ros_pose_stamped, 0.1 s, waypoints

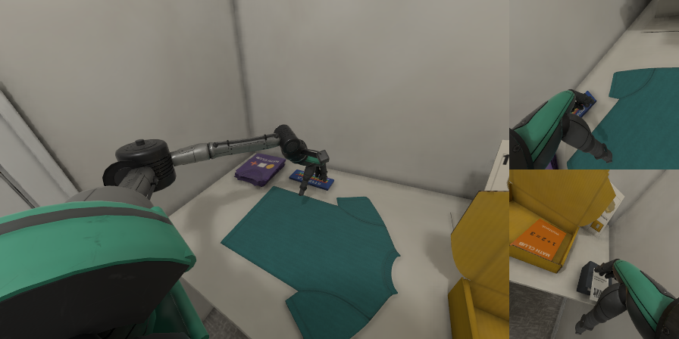R 314 -444 167, 1 -1 -100, 100 0 1, 96, tips 15 -12 123, 21 106 124, 4 106 125, -13 107 122, -28 104 102. L 581 350 100, -1 0 -100, -100 8 1, 96, tips 15 9 124, 21 -103 125, 4 -104 125, -13 -104 122, -28 -101 104. Base. Head 49 26. Camera 128 69 495, 52 68 -52, 74 -66 -11
right_pose: {position: {x: 0.3142, y: -0.4444, z: 0.1668}, orientation: {x: 0.706, y: 0.709, z: -0.001, w: 0.006}}
right_gripper: {position: 0.0960}
right_thumb: {thumb_x: 0.0149, thumb_y: -0.0120, thumb_z: 0.1231}
right_index: {index_x: 0.0211, index_y: 0.1056, index_z: 0.1242}
right_middle: {middle_x: 0.0040, middle_y: 0.1063, middle_z: 0.1253}
right_ring: {ring_x: -0.0125, ring_y: 0.1067, ring_z: 0.1216}
right_little: {little_x: -0.0281, little_y: 0.1044, little_z: 0.1022}
left_pose: {position: {x: 0.5808, y: 0.3498, z: 0.1004}, orientation: {x: 0.677, y: -0.736, z: -0.004, w: 0.005}}
left_gripper: {position: 0.0960}
left_thumb: {thumb_x: 0.0149, thumb_y: 0.0094, thumb_z: 0.1239}
left_index: {index_x: 0.0209, index_y: -0.1031, index_z: 0.1250}
left_middle: {middle_x: 0.0042, middle_y: -0.1035, middle_z: 0.1254}
left_ring: {ring_x: -0.0129, ring_y: -0.1042, ring_z: 0.1218}
left_little: {little_x: -0.0279, little_y: -0.1012, little_z: 0.1040}
base: {forward: 0.0000, left: 0.0000, turn_left: 0.000}
head: {pan: 0.850, tilt: 0.452}

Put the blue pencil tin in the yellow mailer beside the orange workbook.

right_pose: {position: {x: 0.3145, y: -0.4436, z: 0.1666}, orientation: {x: 0.702, y: 0.712, z: -0.004, w: 0.004}}
left_pose: {position: {x: 0.6342, y: 0.3932, z: 0.0835}, orientation: {x: 0.698, y: -0.716, z: -0.004, w: 0.001}}
left_thumb: {thumb_x: 0.0149, thumb_y: 0.0083, thumb_z: 0.1239}
left_index: {index_x: 0.0209, index_y: -0.1021, index_z: 0.1250}
left_middle: {middle_x: 0.0041, middle_y: -0.1035, middle_z: 0.1255}
left_ring: {ring_x: -0.0128, ring_y: -0.1027, ring_z: 0.1218}
left_little: {little_x: -0.0280, little_y: -0.1011, little_z: 0.1035}
base: {forward: 0.0001, left: 0.0001, turn_left: 0.000}
head: {pan: 0.843, tilt: 0.454}
